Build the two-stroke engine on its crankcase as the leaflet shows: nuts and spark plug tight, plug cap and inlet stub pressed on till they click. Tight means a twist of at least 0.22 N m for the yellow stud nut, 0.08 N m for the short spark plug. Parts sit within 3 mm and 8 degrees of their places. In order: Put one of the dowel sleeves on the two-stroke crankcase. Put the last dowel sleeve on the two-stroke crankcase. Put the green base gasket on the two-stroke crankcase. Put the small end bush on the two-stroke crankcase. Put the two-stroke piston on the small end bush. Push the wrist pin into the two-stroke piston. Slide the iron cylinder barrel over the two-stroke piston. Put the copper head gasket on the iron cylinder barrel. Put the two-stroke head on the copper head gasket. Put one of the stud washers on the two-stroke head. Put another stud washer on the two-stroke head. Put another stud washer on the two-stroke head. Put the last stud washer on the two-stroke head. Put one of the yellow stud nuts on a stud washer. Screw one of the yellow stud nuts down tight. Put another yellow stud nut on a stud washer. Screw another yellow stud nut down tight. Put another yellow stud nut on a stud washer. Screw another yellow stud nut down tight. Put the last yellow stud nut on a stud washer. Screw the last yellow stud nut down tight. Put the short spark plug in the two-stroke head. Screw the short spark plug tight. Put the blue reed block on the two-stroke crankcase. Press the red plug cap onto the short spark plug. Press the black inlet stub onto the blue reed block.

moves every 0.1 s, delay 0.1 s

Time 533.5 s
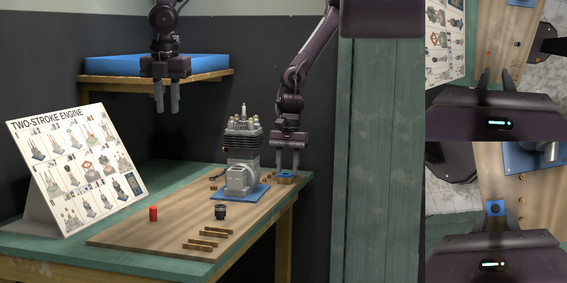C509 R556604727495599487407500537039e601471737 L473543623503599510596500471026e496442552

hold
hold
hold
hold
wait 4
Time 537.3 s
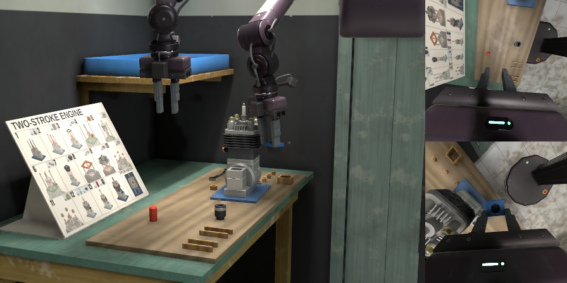C509 R538572671511599508562500422039e559460720 L473543622503599510596500471026e496442552

R481511494500470500500
R481512501500474500500e491507489
R478512505500478501500e494510491
R477511507500481501500
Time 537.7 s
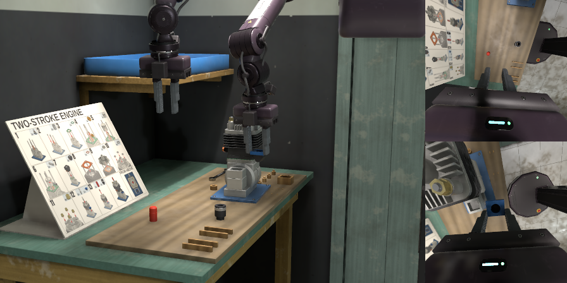C509 R528577669507599512590499456039e552462712 L473543622503599510596500471026e496442552

R480508508500488500500
R484505507500495500500e498507496
R487504507e502511500
R489503507e501509499
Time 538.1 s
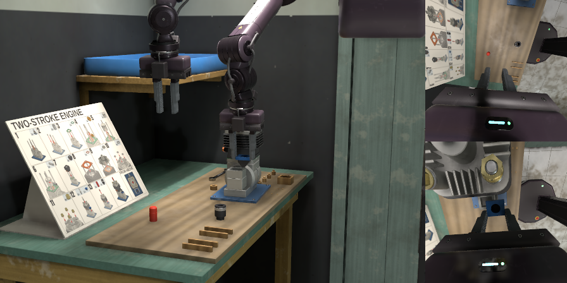C509 R519581673505599513596499470039e550464710 L473543622503599510596500471026e496442552

R491502505
R493501503
R496500503
R499500501
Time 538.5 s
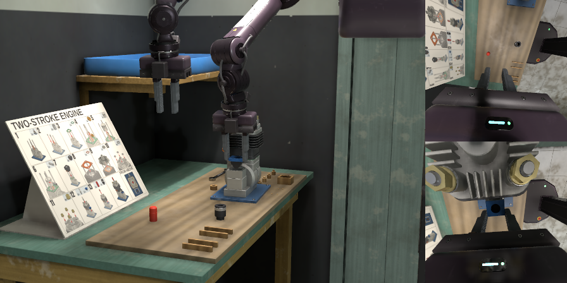C509 R515582675505599513595500470039e550466709 L473543622503599510596500471026e496442552

hold
R501499500
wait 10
R501500500
hold
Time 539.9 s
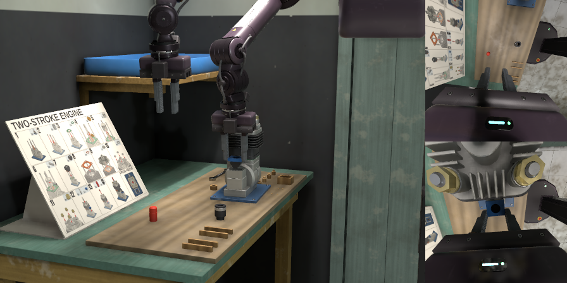C509 R515582675504599513595500470039e550466709 L473543622503599510596500471026e496442552

R502500501
hold
hold
hold
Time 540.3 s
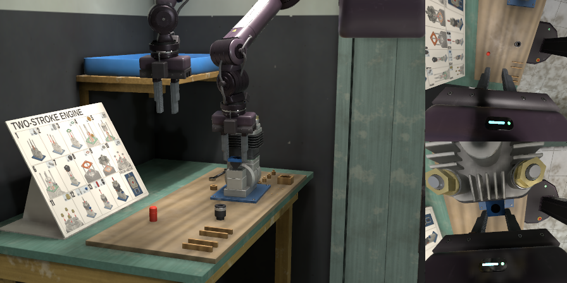C509 R515583675504599513595500470039e550467709 L473543622503599510596500471026e496442552

R501500501
R501501502
R502502501500499500500
R502502500
hold
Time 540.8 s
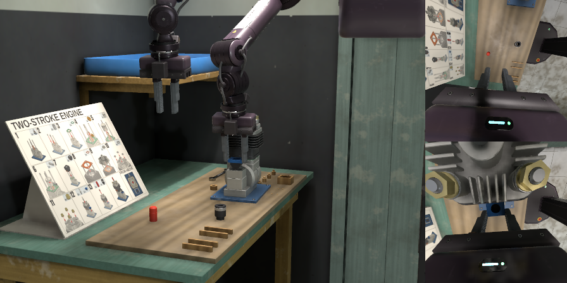C509 R515583676504599513596500471039e550467709 L473543622503599510596500471026e496442552

hold
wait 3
R501499500
R501499501
hold
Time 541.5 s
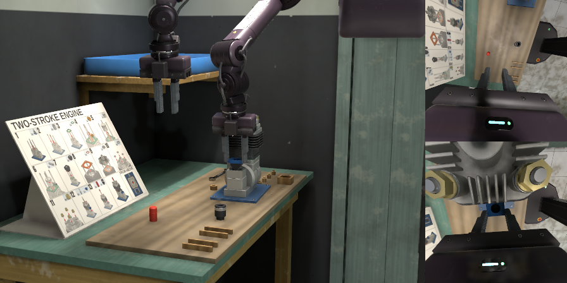C509 R515584676504599513596500471039e550467709 L473543622503599510596500471026e496442552

R502499501
R501500501
R501501500
R501501500
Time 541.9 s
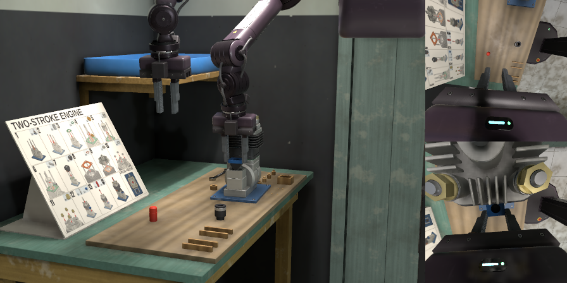C509 R515584676504599513596500471039e550467710 L473543622503599510596500471026e496442552

hold
hold
hold
hold
R502504500
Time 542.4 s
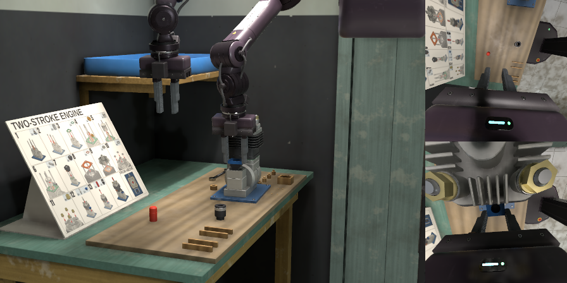C509 R515584676504599513596500471039e550467709 L473543622503599510596500471026e496442552

R502508500
R501509500
R500507500
R502504500
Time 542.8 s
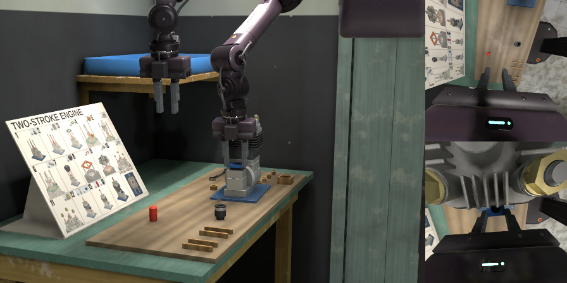C509 R515587676504599513596500471039e550469708 L473543622503599510596500471026e496442552

R502501500500500501500
hold
hold
hold
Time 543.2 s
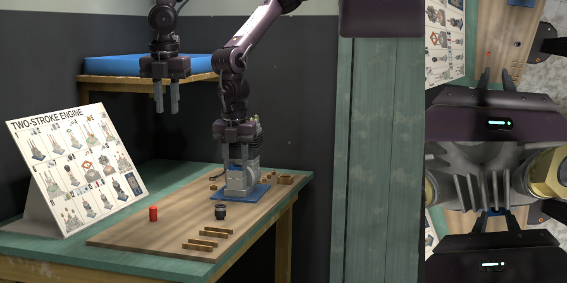C509 R515589676504599513596500471039e550470708 L473543622503599510596500471026e496442552

hold
R501500500500500500510
R501500500500500500507
hold
hold
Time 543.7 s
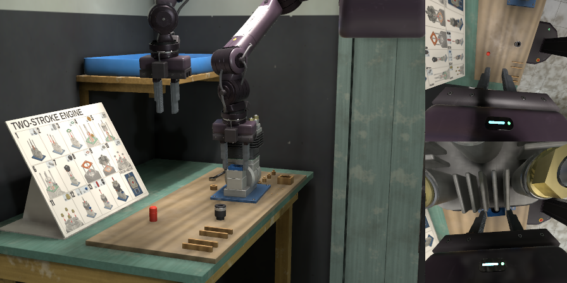C509 R515589676504599513596500471049e550470708 L473543622503599511596500471026e496442552

R501499500
hold
hold
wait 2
R502491498 L496504488500493500500
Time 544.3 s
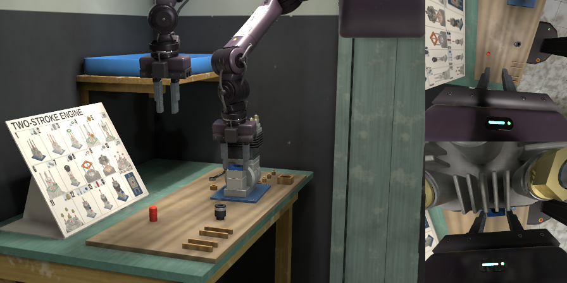C509 R515589676504599513596500471046e550470708 L473543622503599510596500471026e496442552

R505482496 L491509474499486500500
R512481492 L487514460499480500500
R519484489 L484517452499475501500
R519488489500501500500 L484517452499475500500
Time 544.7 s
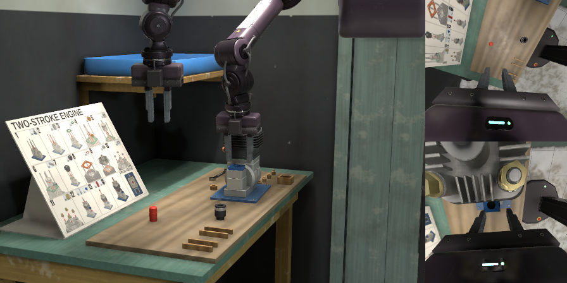C509 R519582674504599513596500471046e551467710 L468548609501600510600500495026e496444544

R513492489498502500500 L485515459499478500500
R501498486495505501500 L488512468498482500500
R486504482493510503497 L492508477499487500500
R471509474489515505500 L496504488499493500500
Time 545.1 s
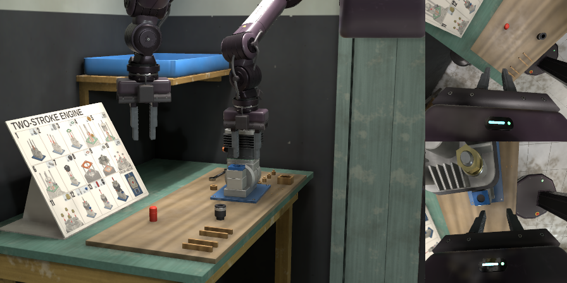C509 R521580668503600508594500465046e552466712 L462554592498600508597500526026e499449533

R461512467486518507500
R455513464484520510500
R452514462484521512500
R451513463485522513495
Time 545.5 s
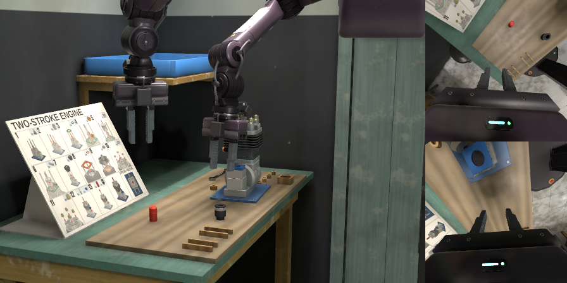C509 R503586653491599487580500440043e552474709 L461555590498600507595500530026e499450531

R451512464487522514493
R451512465488521515500
R453511467490520516500
R460509473492518514500
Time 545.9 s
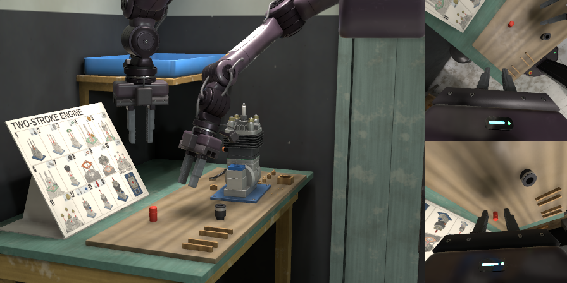C509 R480592637465591476556500417036e551486700 L461555590498600507596500530026e499450531

R469508479494514512500
R478510486496509509500
R487513492498505505500
R494512497
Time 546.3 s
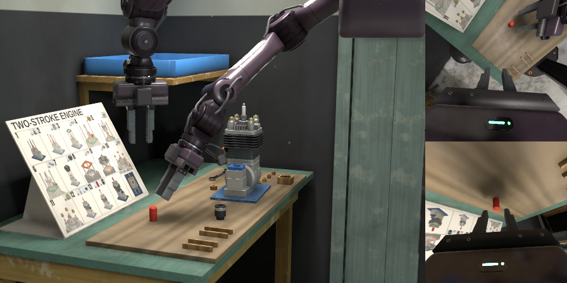C509 R467597628448583477540500408036e551496688 L461555590498600507596500530026e499450531

R498508499
R500505500
R501502500
R501500500
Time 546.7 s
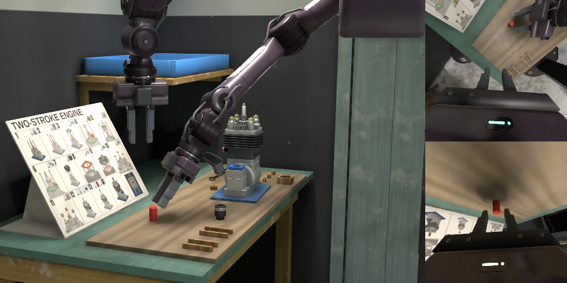C509 R466601628447582478539500408036e551498683 L461555590498600507596500530026e499450532

hold
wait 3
L502499501
R502498501 L502499502
hold
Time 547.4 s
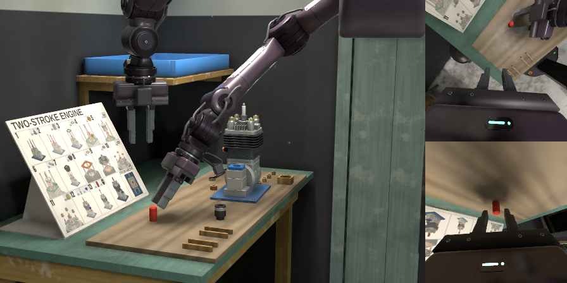C509 R466601627447582477539500408036e551498682 L461555591498600507596500530026e499450532

R502499501
hold
hold
R499504499
R496509498
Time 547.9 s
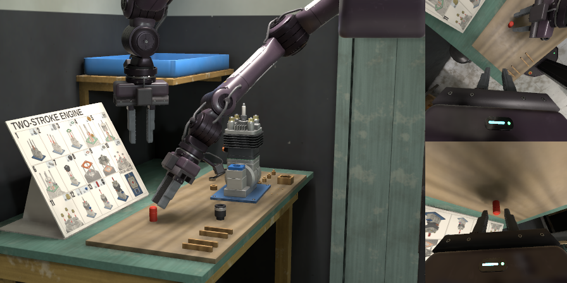C509 R466601628447582478539500408036e551498682 L461555591498600507596500530026e499450532

R494511497
R494510497
R497506498
R500503500
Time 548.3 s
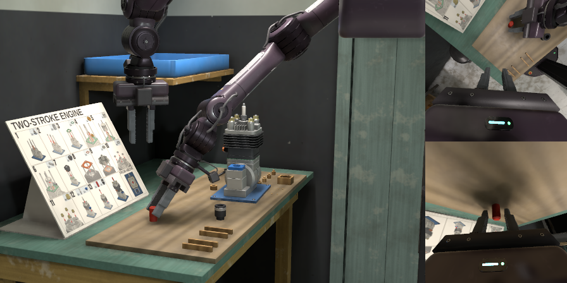C509 R463606626447582477539500408036e551501673 L461555591498600507596500530026e499450532

R500500501
hold
hold
R502499501500501500472
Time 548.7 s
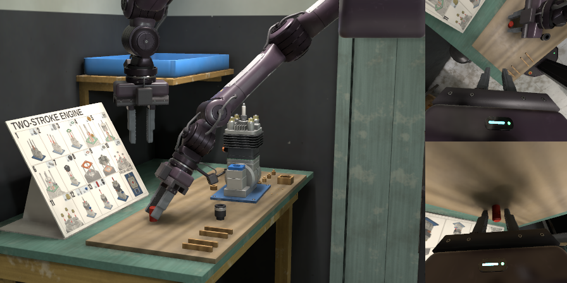C509 R462607626447582477539500408036e551501670 L461555591498600507596500530026e499450532

hold
hold
hold
hold
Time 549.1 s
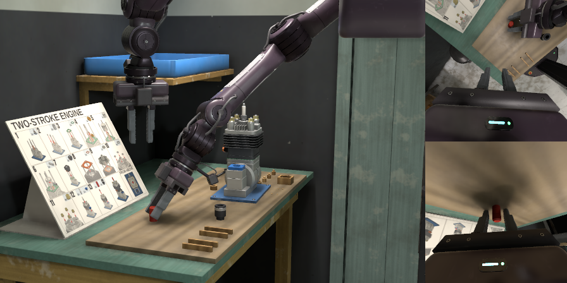C509 R462607626447582478538500408025e551502670 L461555591498600507596500530026e499450532

hold
hold
hold
hold
hold
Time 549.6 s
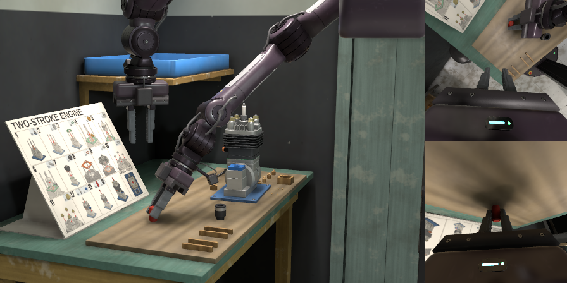C509 R462607626447582478538500408018e551502670 L461555591498600507596500530026e499450532

R502489500
R503479501500499500500
R506473507500497500500
R511470512500495500500
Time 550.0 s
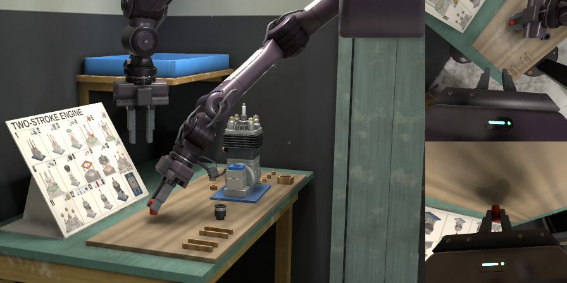C509 R463601626447582478540500408018e550499676 L461555591498600507596500530026e499450532

R517466520500492500500
R523462526500489500500
R526458530499488500500
R528457531499487500500
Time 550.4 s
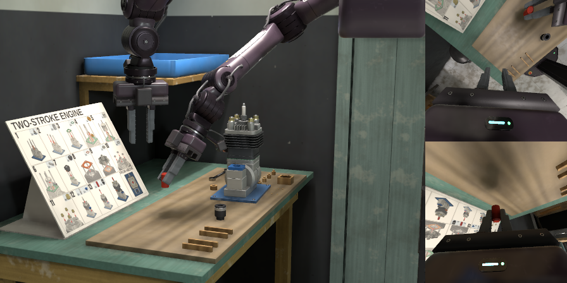C509 R470586636451582471551501414018e552490697 L461555591498600507596500530026e499450532

R528456531500486500500
R528457531500486500500e521465538
R528458531500486499500e524464534
R529459532500487499500e527467530
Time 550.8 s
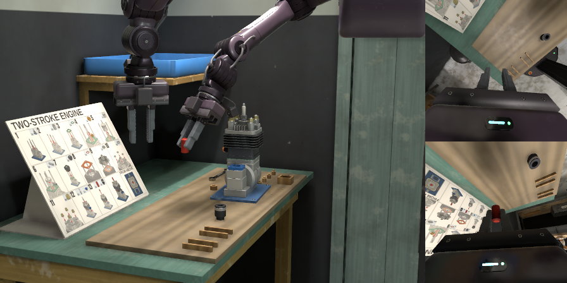C509 R482567650457582462567501426018e561475718 L461555591498600507596500530026e499450532

R530462535499487499500
R533466538499486499500
R535471540500486500500
R536475542500486500500
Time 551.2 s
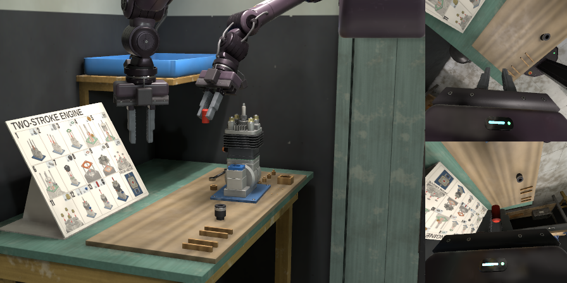C509 R496550665466582454581500441018e576461731 L461555591498600507596500530026e499450532

R537478543500486499500
R536481543500487499500
R533484539500488499500
R530486534500489500500
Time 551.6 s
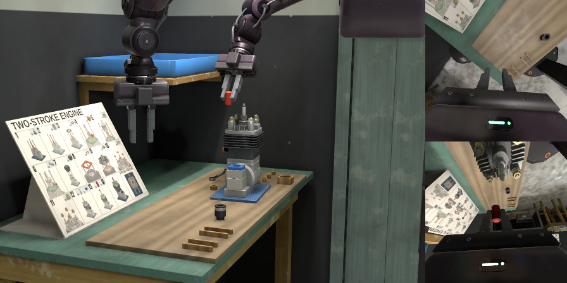C509 R511541684476582448591501458018e595454738 L461555591498600507596500530026e499450532

R524489527500491500500
R517492519499494499500
R511500512500496499500
R506507506e496498500
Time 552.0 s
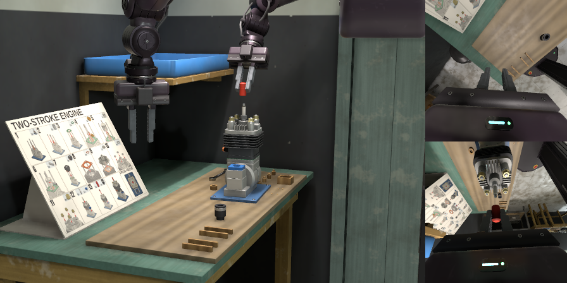C509 R520537695482582445595500469018e604452739 L461555591498600507596500530026e499450532

R502509501e493498500
R501507500
R501504499
R501502499
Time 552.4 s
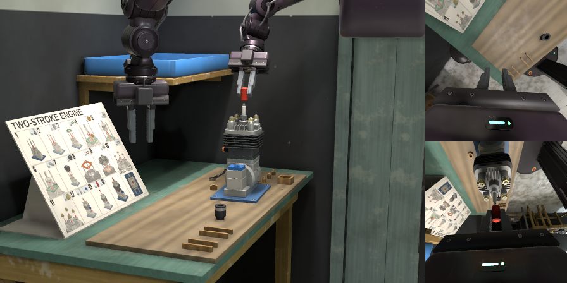C509 R521541696483582445595500470018e604452739 L461555591498600507596500530026e499450532

hold
hold
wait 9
R500500498
hold
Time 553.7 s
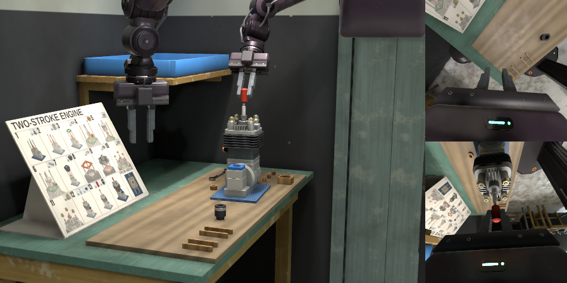C509 R521541696483582445595500470018e603452739 L461555591498600507596500530026e499450532

hold
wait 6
R501501499
R501504499
R501506499
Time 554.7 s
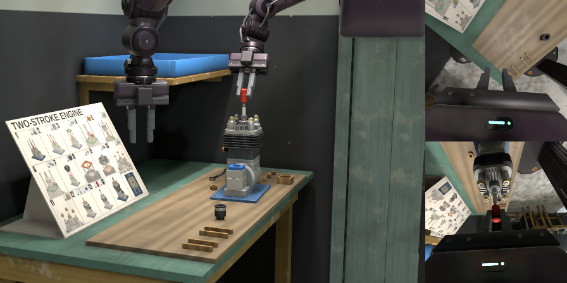C509 R521542696483582445595500470018e603452739 L461555591498600507596500530026e499450532

R500506499
R500506499
R501506499
R502503499
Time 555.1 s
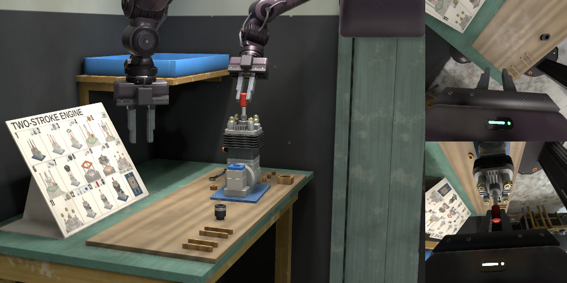C509 R521545696483582445595500470018e602453739 L461555591498600507596500530026e499450532

R502502499500500500500
hold
hold
hold
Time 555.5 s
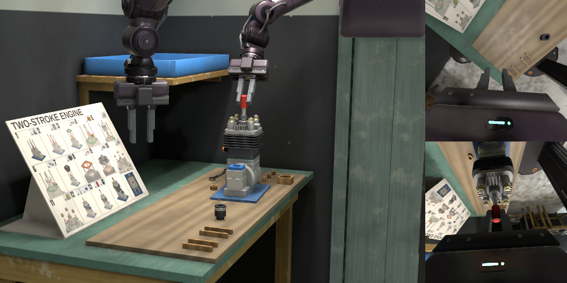C509 R521546696483582445595500470018e601453739 L461555591498600507596500530026e499450532

R501501499
R501503499
R501504499
R501504499
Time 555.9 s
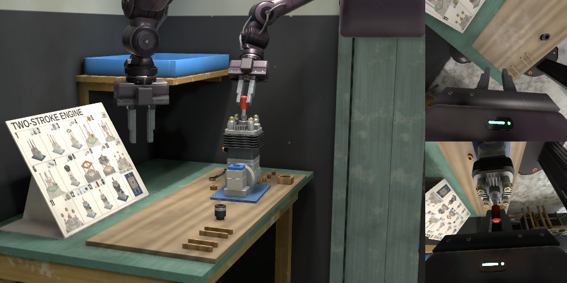C509 R521547696483582445595500470018e601454739 L461555591498600507596500530026e499450532

R501505499
R501505499
R501507499
R501509499
